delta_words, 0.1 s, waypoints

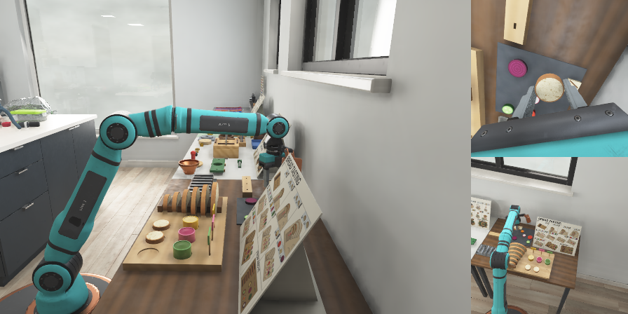R 150 432 1152, 0 100 0, 87 0 49, 53. Base. Camera 520, 0 27 96, 100 -1 0

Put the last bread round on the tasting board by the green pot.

R left 7 up 23 near 5 tipaway 0 close 3 B500501500
